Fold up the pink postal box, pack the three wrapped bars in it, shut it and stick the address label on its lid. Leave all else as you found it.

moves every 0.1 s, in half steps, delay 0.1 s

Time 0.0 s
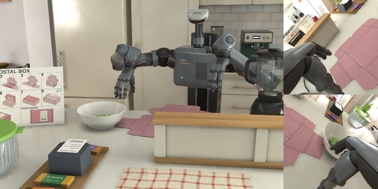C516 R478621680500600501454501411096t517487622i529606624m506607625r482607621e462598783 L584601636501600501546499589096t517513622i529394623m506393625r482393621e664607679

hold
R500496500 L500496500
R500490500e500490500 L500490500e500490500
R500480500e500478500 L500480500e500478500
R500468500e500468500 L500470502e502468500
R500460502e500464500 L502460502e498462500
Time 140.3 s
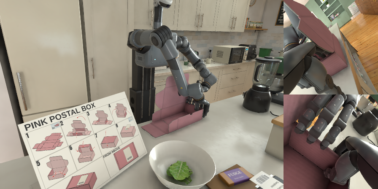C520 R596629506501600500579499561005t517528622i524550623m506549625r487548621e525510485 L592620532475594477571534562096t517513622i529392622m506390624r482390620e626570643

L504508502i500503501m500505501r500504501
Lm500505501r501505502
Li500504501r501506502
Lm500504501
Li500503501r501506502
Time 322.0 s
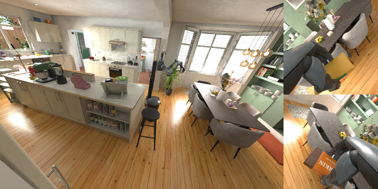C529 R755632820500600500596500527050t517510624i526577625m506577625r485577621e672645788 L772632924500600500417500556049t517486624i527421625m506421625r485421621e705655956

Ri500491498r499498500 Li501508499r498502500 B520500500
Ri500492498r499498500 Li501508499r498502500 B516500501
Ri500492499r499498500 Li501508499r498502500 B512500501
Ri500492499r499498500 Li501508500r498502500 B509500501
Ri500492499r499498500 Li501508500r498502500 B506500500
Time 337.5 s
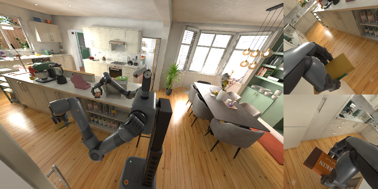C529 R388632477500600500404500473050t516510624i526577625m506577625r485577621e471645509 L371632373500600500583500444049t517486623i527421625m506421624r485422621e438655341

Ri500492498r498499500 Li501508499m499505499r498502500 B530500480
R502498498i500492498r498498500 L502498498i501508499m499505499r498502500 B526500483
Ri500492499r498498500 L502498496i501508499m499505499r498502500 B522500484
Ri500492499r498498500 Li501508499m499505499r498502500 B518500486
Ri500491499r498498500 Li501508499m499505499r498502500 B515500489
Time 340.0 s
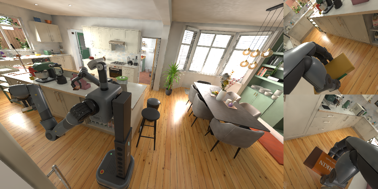C529 R318632507500600500402500481050t516510624i526577625m506577625r485577621e404645532 L292632405500600500578500437049t517486623i527421625m506421624r485421621e356655367

Ri500491499r498498499 Li501508499m499505499r498502500
Ri500491499r498498499 Li501508500m499505499r498502500
Ri500491499r498498500 Li501508500m499505499r498502500
Ri500491499r498499500 Li501508499m499505499r498502500
Ri500491498r498499500 Li501508499m499505499r498502500
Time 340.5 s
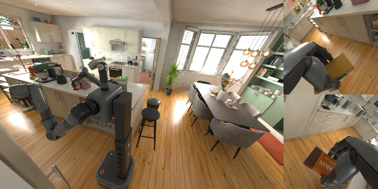C529 R318632507500600500402500482050t516510624i526577625m506577625r485577621e404645532 L292632405500600500578500437049t517486623i526421625m506421624r485422621e356655368

Ri500491498r498498500 Li501508499m499505499r498502500
Ri500491498r498498500 Li501508499m499505499r498502500
Ri500492499r498498500 Li501508499m499505499r498502500
Ri500492499r498498500 Li501508499m499505499r498502499 B501500500
Ri500492499r498498500 Li501508499m499505499r498502499 B505500500
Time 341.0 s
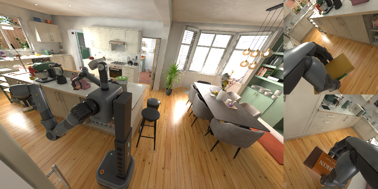C529 R319632507500600500402500482050t516510624i526577624m506577625r485577621e404645532 L292632405500600500577500437049t517486623i526421625m506421624r485422621e356655368

Ri500491499r498498500 Li501508499m499505499r498502500 B509500500
Ri500491499r498498500 Li501508499m499505499r498501500 B514500500
Ri500491499r498498500 Li501508499m499505499r498501500 B518500499
Ri500491499r498498500 Li501508499m499505499r498502500 B522500499
Ri500491499r499498499 Li501508499m499505499r498502500 B526500499
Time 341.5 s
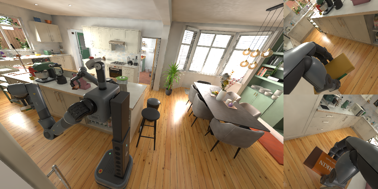C529 R311632509500600500402500482050t516510624i526577624m506577625r485577621e397645534 L284631408500600500577500436049t517486623i527421625m506421624r485421621e348655370

Ri500491499r499498499 Li501508499m499505499r498502500 B530500499
Ri500491499r498498500 Li501508500m499505499r498502500 B534500499
Ri500491499r498499500 Li501508500m499505499r498502500 B538500498
Ri500491499r498499500 Li501508499m499505499r498502500 B542500498
Ri500491499r498498500 Li501508499m499505499r498502500 B545500497
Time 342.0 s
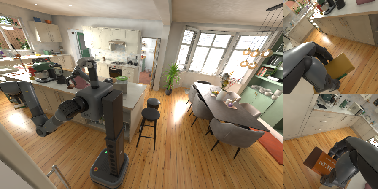C529 R293632515500600500401500483050t516510624i526577625m506577625r485577621e378645539 L266631414500600500577500436049t517486623i526421625m506421624r485422621e328655376

Ri500491498r498498500 Li501508499m499505499r498502500 B548500497
Ri500491498r498498500 Li501508499m499505499r498502500 B551500496
Ri500492498r498498500 Li501508499m499505499r498502500 B554500496
Ri500492499r498498500 Li501508499m499505499r498502500 B556500496
Ri500492499r498498500 Li501508499m499505499r498502500 B559500496
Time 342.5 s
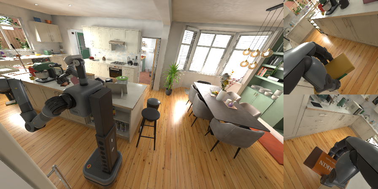C529 R266632524500600500401500484050t516510624i526577624m506577625r485577621e352645547 L238631423500600500576500435049t517486623i527421625m506421624r485422621e300655384

Ri500491499r499498500 Li501508499m499505499r498502500 B561500496
Ri500491499r499498500 Li501508499m499505499r498502500 B563500496
Ri500491499r499498499 Li501508499m499505499r498502500 B564500496
Ri500491499r499498499 Li501508499m499505499r498502500 B566500495
Ri500491499r499498499 Li501508499m499505499r498502500 B567500495
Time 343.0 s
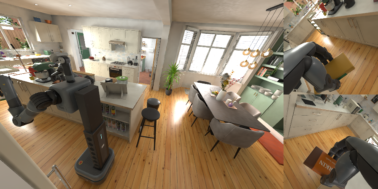C529 R230632537500600500401500486050t517510624i526577624m506577625r485577621e320645557 L200632436500600500575500434049t517486623i527421625m506421624r485422621e265655395

Ri500491499r498499500 Li501508499m499505499r498502499 B568499495
Ri500491499r498499500 Li501508500m499505499r498502499 B569499496
Ri500491499r498499500 Li501508500m499505499r498502500 B569500497
Ri500491499r498499500 Li501508499m499505499r498501500 B568500498
Ri500491499r498499500 Li501508499m499505499r498501500 B568500496
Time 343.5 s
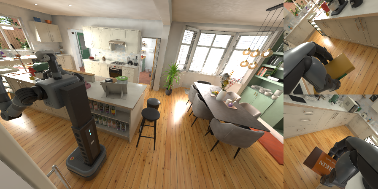C529 R199632549500600500401500487050t516510624i526577625m506577625r485577621e285645569 L167632449500600500574500433049t517486623i526421625m506421624r485422621e228655408

Ri500491499r498499500 Li501508499m499505499r498502500 B568500495
Ri500491499r498499500 Lt501485498i501508499m499505499r498502500 B567500496
Ri500491498r498499500 Li501508499m499505499r498502500 B566499495
Ri500491498r498499500 Li501508499m499505499r498502500 B565499495
Ri500491498r498499500 Li501508499m499505499r498502500 B563500497
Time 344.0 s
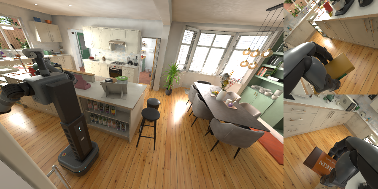C529 R162632564500600500401500489050t516510624i526577624m506577625r485577621e252645581 L128632464500600500572500431049t517486623i527421625m506421624r485422621e192655421

Ri500492499r498498500 Li501508499m499505499r498502500 B561500499
Ri500492499r498498500 Li501508499m499505499r498502500 B559500497
Rt501516498i500492499r498498500 Li501508499m499505499r498502500 B556500496
Ri500491499r498498500 Li501508499m499505499r498502500 B554500496
Ri500491499r498498500 Li501508499m499505499r498502500 B551500496
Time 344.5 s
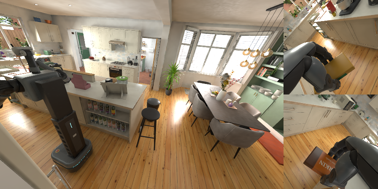C529 R135632574500600500401500490050t517510624i526577624m506577625r485577621e223645591 L101632474500600500572500431049t517486623i527421625m506421624r485422621e161655432

Ri500491499r498498500 Li501508500m499505499r498502500 B548500496
Ri500491499r498498500 Li501508500m499505499r498502500 B545500497
Ri500491499r499498500 Li501508499m499505499r498502500 B542500497
Ri500491499r499498500 Li501508499m499505499r498502500 B538500497
Ri500491499r499498500 Li501508499m499505499r498502500 B534500498
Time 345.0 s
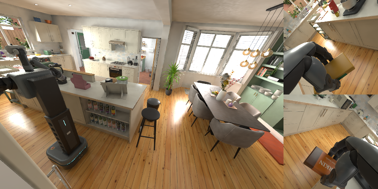C529 R112632584500600500400500491050t517510624i526577625m506577625r485577621e201645600 L076632485500600500571500430049t517486623i526421625m506421624r485422621e138655441

Ri500491499r499498500 Li501508499m499505499r498502500 B530500498
Ri500491499r499498499 Li501508499m499505499r498502500 B526500498
Ri500491499r499498499 Li501508499m499505499r498502500 B522500498
Ri500491499r499498500 Lt500485498i501508499m499505499r498502499 B518500499
Ri500491499r498499500 Li501508499m499505499r498502499 B514500500
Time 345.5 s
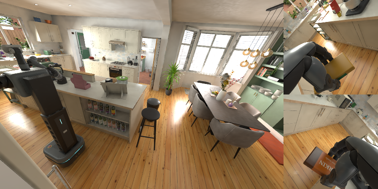C529 R101632589500600500400500492050t517510624i526577625m506577625r485577621e189645605 L065632490500600500571500429049t517486623i527421625m506421624r485422621e124655446

Ri500491499r498499500 Li501508499m499505499r498502500 B510500500
Ri500491499r499498500 Li501508499m499505499r498501500 B505500500
Ri500491499r498498500 Li501508499m499505499r498501500 B502500499
Ri500491499r498498500 Li501508499m499505499r498502500 B501500494
Ri500491499r499498500 Lt502485498i501508499m499505499r498502500 B502500487
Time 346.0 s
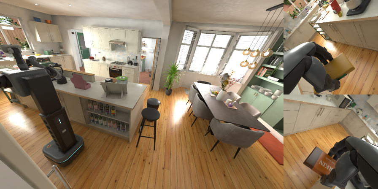C529 R099632590500600500400500492050t517510624i526577625m506577625r485577621e187645606 L062632492500600500570500429049t516486623i526421625m506421624r485421621e121655448

Ri500491499r499498500 Li501508500m499505499r498502500 B503500479
R500500504i500491499r499498500 Li501508500m499505499r498502500 B505500471
Ri500491499r499498500 L499500506i501508499m499505499r498502500 B506499464
R502500504i500491498r499498500 Li501508499m499505499r498502500 B507499458
Ri500491498r499498500 Li501508499m499505499r498502500 B508499453
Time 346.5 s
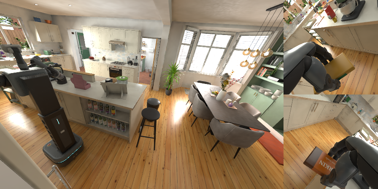C529 R109632604500600500400500504050t517510624i526577625m506577625r485577621e198645609 L061632511500600500562500421049t517486623i526421625m506421624r485421621e115655460

Ri500491499r499498499 Li501508499m499505499r498502500 B509499448
Ri500491499r499498499 Li501508499m499505499r498502500 B510499443
R502500500i500491499r499498499 Li501508499m499505499r498502500 B511499438
Ri500491499r498499500 Li501508499m499505499r498502500 B512499433
Ri500491499r498499500 L502498502i501508499m499505499r498502500 B513499429
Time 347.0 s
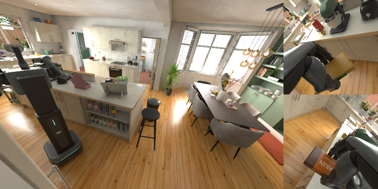C529 R133632627500600500404500527050t516510624i526577625m506577625r485577621e220645612 L064632548500600500542500409049t517486623i526421625m506421624r485422621e105655486

Ri500491499r498499500 Li501508499m499505499r498502500 B513499426
Ri500491499r498499500 Li501508499m499505499r498502500 B513499423
Ri500491499r498499500 Li501508499m499505499r498502500 B514499420
Ri500491499r498499500 L502498500i501508499m499505499r498502500 B514499419
R502498500i500491499r498499500 Li501508499m499505499r498502500 B514499418
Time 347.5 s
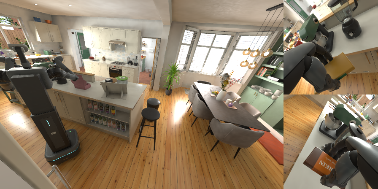C529 R170632649500600500416500554050t516510624i526577625m506577625r485577621e249645609 L081632593500600500513500401049t517486623i527421625m506421624r485422621e102655523

Ri500491498r498499500 Li501508500m499505499r498502499 B514498418
Ri500491498r498499500 Li501508500m499505499r498502499 B514498418
Ri500491499r498498500 Li501508499m499505499r498502500 B514498420
Ri500491499r498498500 L502498496i501508499m499505499r498501500 B514498422
Ri500491499r498498500 Li501508499m499505499r498501500 B514499424
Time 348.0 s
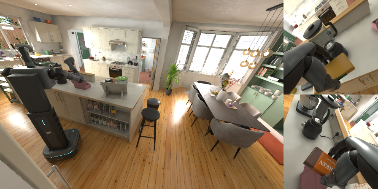C529 R215632659500600500437500578050t516510624i526577625m506577625r485577621e277645596 L113632634500600500482500402049t517486623i527421625m506421624r485421621e110655560

Ri500491499r498498500 Li501508499m499505499r498502500 B513499426
Ri500491499r499498500 Li501508499m499505499r498502500 B512499429
Ri500491499r499498500 Li501508499m499505499r498502500 B511499432
Ri500491499r499498500 Li501508499m499505499r498502500 B511499437
Ri500491499r499498500 Li501508499m499505499r498502500 B510499442
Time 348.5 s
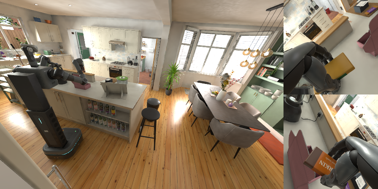C529 R254632656500600500460500592050t516510624i526577625m506577625r485577621e297645578 L149632659500600500456500410049t517486623i527421625m506421624r485422621e126655588

Ri500491499r499498500 Li501508499m499505499r498502500 B509499447
Ri500491498r499498500 Li501508499m499505499r498502500 B508499453
R496498500i500491498r499498500 L496498498i501508499m499505499r498502500 B507499460
Ri500491499r499498500 Li501508499m499505499r498502500 B506499466
Ri500491499r499498499 Li501508499m499505499r498502500 B504499472
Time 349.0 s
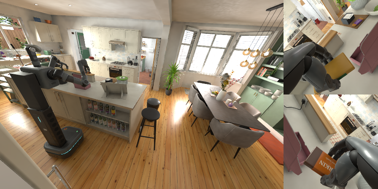C529 R277632649500600500476500597050t516510624i526577624m506577625r485577621e307645565 L174632669500600500441500419049t517486623i527421625m506421624r485422621e140655604

Ri500491499r499498499 Li501508500m499505499r498502500 B503499479
Ri500491499r499498500 L496500498i501508500m499505499r498502500 B502499486
R496498500i500491499r498499500 Li501508499m499505499r498502500 B501499493
Ri500491499r498499500 L496498500i501508499m499505499r498502500
Rt501516499i500491499r499498500 Li501508499m499505499r498502500
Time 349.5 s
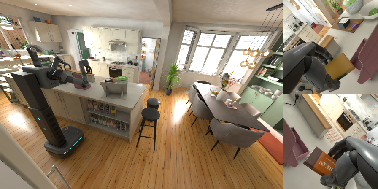C529 R283632646500600500481500598050t516510624i526577625m506577625r485577621e309645561 L181632671500600500438500422049t517486623i526421625m506421624r485422621e144655607

Ri500491499r499498500 Li501508499m499505499r498502500
Ri500491499r499498500 Li501508499m499505499r498502500
Ri500491499r499498500 Lt501485498i501508499m499505499r498502500
Ri500491498r499498500 Li501508499m499505499r498502499
Ri500491498r499498500 Li501508499m499505499r498502499
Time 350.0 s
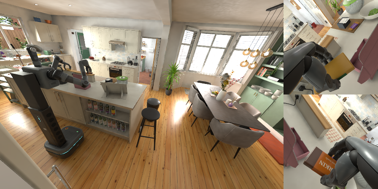C529 R283632646500600500481500598050t516510624i526577625m506577625r485577621e309645561 L181631671500600500438500422049t517486623i526421625m506421624r485422621e144655607

Ri500491498r499498500 Li501508499m499505499r498502500
Ri500492499r499498500 Li501508499m499505499r498501500
Ri500492499r499498499 Li501508499m499505499r498501500 B500500500
Ri500492499r499498499 Li501508499m499505499r498502500 B506500500
Ri500491499r499498499 Li501508500m499505499r498502500 B518500500
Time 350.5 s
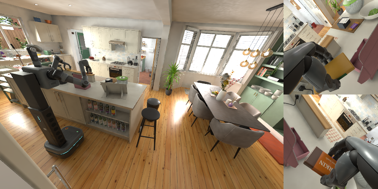C529 R283631646500600500481500598050t516510624i526577624m506577625r485577621e309645561 L181631671500600500437500422049t517486623i527421625m506421624r485421621e145655608

Ri500491499r498499500 Li501508500m499505499r498502500 B532500503
Ri500491499r498499500 Li501508499m499505499r498502500 B542501509
Ri500491499r498499500 Li501508499m499505499r498502500 B546501511
Ri500491499r498499500 Li501508499m499505499r498502500 B543501510
Ri500491499r498499500 Li501508499m499505499r498502500 B533501508
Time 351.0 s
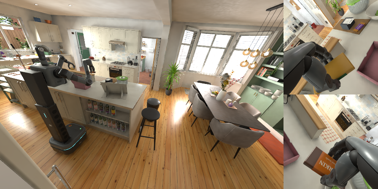C529 R290633669500600499481501598050t516510624i526577625m506577625r485577621e314645582 L188632694500600499437499422049t517486623i527421625m506421624r485422621e150655629

Ri500491499r498499500 Li501508499m499505499r498502500 B518501507
Ri500491499r498499500 Li501508499m499505499r498502500
Ri500491499r498499500 Li501508499m499505499r498502500
Ri500491499r498498500 Li501508499m499505499r498502500
Ri500491499r498498500 Li501508499m499505499r498502500
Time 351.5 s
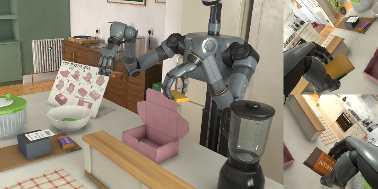C518 R469596633499600500462500408050t516510624i526577625m506577625r485577621e493610717 L540596556500600500595500531049t517486623i527421625m506421624r485422621e605621588

Ri500491498r498498500 Li501508499m499505499r498502500
Ri500491498r499498500 Li501508499m499505499r498502500
Ri500491499r499498500 Li501508499m499505499r498502500
Ri500491499r499498500 Li501508500m499505499r498502500
Ri500491499r499498500 Li501508500m499505499r498502499
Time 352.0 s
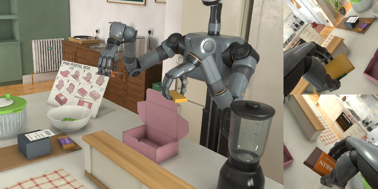C518 R467597632500600500461500408050t516510624i526577625m506577625r485577621e493610718 L538597554500600500595500530049t517486623i527421625m506421624r485422621e604621588

Ri500491499r499498500 Li501508499m499505499r498502499
Ri500491499r499498500 L498508501500508500500i501508499m499505499r498502500e510502497 B500500500
Ri500491499r499498500 L492522502500522500500i501508499m499505499r498501500e525504491
Ri500491499r499498500 L494528506500534500500i501508499m499505499r498501500e535502485
Ri500491498r499498500 L499528510500536500500i501508499m499505499r498502500e539500483
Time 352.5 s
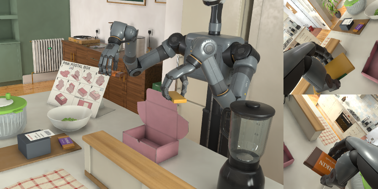C518 R467597633500600500461500408050t516510624i526577625m506577625r485577621e493610718 L537601556500600500599500515049t517486623i526421625m506421624r485421621e609621586

Ri500491498r499498499 L501528511500536500500i501508499m499505499r498502500e539498483
Ri500491499r499498499 L500528512500536500500i501508499m499505499r498502500e537494484
Ri500492499r499498499 L497528511500536500500i501508499m499505499r498502500e534492483
Ri500491499r498499500 L496530509500536500500i501508499m499505499r498502500e531490482
Ri500491499r498499500 L495530507500536500500i501508499m499505499r498502500e529488482
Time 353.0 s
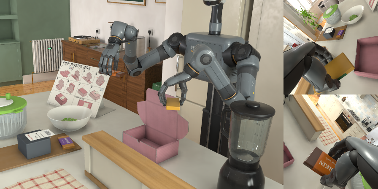C518 R467597633500600500461500408050t516510624i526577625m506577625r485577621e494610718 L537610559501600500597499477049t517486623i527421625m506421624r485422621e619619581

Rt502516499i500491499r498499500 L496528509501536502500t500485498i501508499m499505499r498502500e526484481
Ri500491499r498499500 L499528510501534502500i501508499m499505499r498502500e517486486
Ri500491498r498499500 L499528510500534500500i501508499m499505499r498502500e509488491
Ri500491498r498499500 L497530511500536500500i501508500m499505499r498502500e508484486
Ri500491498r499499500 L494528510500536500500i501508500m499505499r498502500e507484487
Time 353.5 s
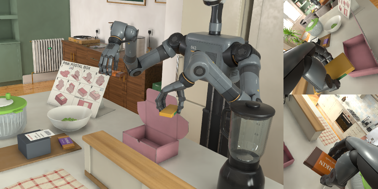C518 R468597633500600500461500408050t517510624i526577624m506577625r485577621e493610718 L536617561500600500586500449049t516486623i526421625m506421624r485421621e623615577

Ri500491499r499499500 L493528513500536500500t501485498i501508499m499505499r498502500
Ri500491499r499499500 L493528516500536500500i501508499m499506499r498502500
Ri500491499r499499500 L491530521500536500500i501508499m499506499r498502500
Rt501516499i500491499r499499500 L488530527500534500500i501508499m499505499r498502500e491488491
Ri500491499r499498500 L485530531500534500500t502485498i501508499m499505499r498502499e491484489
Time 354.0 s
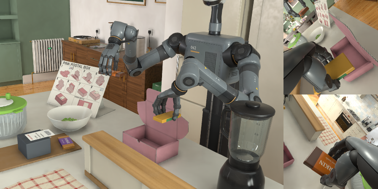C518 R468597633500600500461500408050t517510624i526577624m506577625r485577621e493610718 L533626567500600500563500423049t516486623i526421625m506421624r485421621e620613576

Ri500491499r499498500 L484530532501536502500i501508499m499505499r498502499
Ri500491499r499498500 L482530538501536502500i501508499m499505499r498502500e474494503
Ri500491499r499498500 L480530539500536500500i501508499m499505499r498501500e476486498
Ri500491499r499498500 L482530538500536500500i501508499m499505499r498501500e473486497
Ri500491498r499498500 L482530538503534501500i501508499m499505499r498502500e470490500
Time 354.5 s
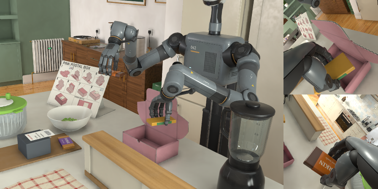C518 R467597633500600500461500408050t517510624i526577625m506577625r485577621e493610718 L528634576500600501533501406049t517486623i527421625m506421624r485421621e614610575

Ri500491498r499498500 L480530539503534501500i501508499m499505499r498502500e469484499
Ri500491498r499498500 L482530538500536500500i501508499m499505499r498502500e466482501
Ri500491499r499498500 L482530538500536500500i501508500m499505499r498502500e463486504
Rt500516498i500491499r499498500 L480530539500536500500i501508500m499505499r498502500e462484505
Ri500491499r499498500 L482530538501536502500i501508499m499506499r498502500e461486508
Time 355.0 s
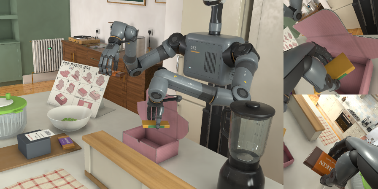C518 R468597633500600500461500408050t516510624i526577624m506577625r485577621e493610718 L522644588501600502496502400049t517486623i527421625m506421624r485421621e604605576

Ri500491499r499498499 L482530538501536502500i501508499m499506499r498502500e457486513
Ri500491499r499498499 L482530538502534499500i501508499m499505499r498502500e455482514
Rt501516499i500491499r499498499 L480530539500534500500i501508499m499505499r498502500e452484517
Ri500491499r499499500 L484524529500528500500i501508499m499505499r498502500e464492518
Ri500491499r498499500 Li501508499m499505499r498502500
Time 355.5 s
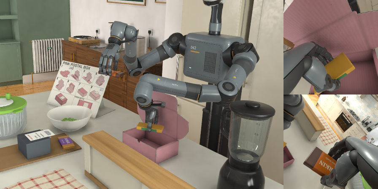C518 R467597633500600500461500408050t516510624i526577625m506577625r485577621e493610718 L518652597502600503467504406049t517486623i526421625m506421624r485422621e592602580

Ri500492499r498499500 L501500502i501508499m499505499r498502500
Ri500491499r499498500 Li501508499m499505499r498502500
Ri500491499r499498500 Li501508499m499505499r498502500
Rt502516499i500491499r499498500 Li501508499m499505499r498502500
Ri500491498r499498500 L499506503i501508499m499505499r498502500
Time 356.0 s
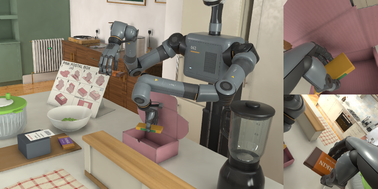C518 R468597633500600500461500408050t516510624i526577625m506577625r485577621e493610718 L518652596502600503467504406049t517486623i526421625m506421624r485422621e592602580

Ri500491498r499498500 L502540503i501508500m499505499r498502500
Ri500491498r499498500 L506578503i501508500m499505499r498502500
Ri500492499r499498500 L508596502i501508499m499505499r498502499
Ri500492499r499498500 L507594501i501508499m499505499r498502499
Ri500492499r499498500 L504576503i501508499m499505499r498502500
